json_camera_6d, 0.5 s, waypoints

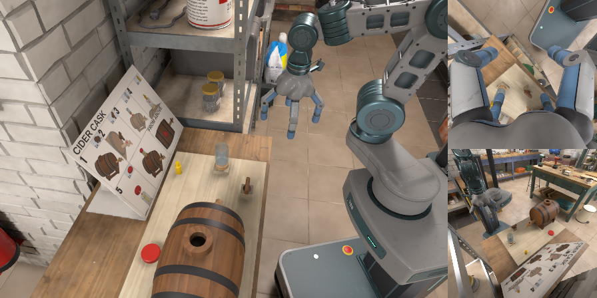R 196 -96 936, 2 70 71, -11 71 -69, 128, tips 0 -73 158, 74 0 158, 0 75 158, -75 0 158. Base. Camera 812, -1 -70 -71
{"arm": {"position": [0.196, -0.096, 0.936], "rotation": [0.994, 0.064, -0.085, -0.105, 0.712, -0.694], "gripper": 0.128, "thumb": [0.000, -0.073, 0.158], "index": [0.074, 0.000, 0.158], "middle": [0.000, 0.075, 0.158], "ring": [-0.075, 0.000, 0.158]}, "base": [0.000, 0.000, 0.000]}

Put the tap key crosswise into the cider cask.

{"arm": {"position": [0.140, -0.019, 0.922], "rotation": [0.840, 0.382, -0.386, -0.543, 0.600, -0.588], "gripper": 0.087, "thumb": [0.000, -0.050, 0.158], "index": [0.054, 0.000, 0.158], "middle": [0.000, 0.054, 0.158], "ring": [-0.054, 0.000, 0.158]}, "base": [0.000, 0.000, 0.000]}
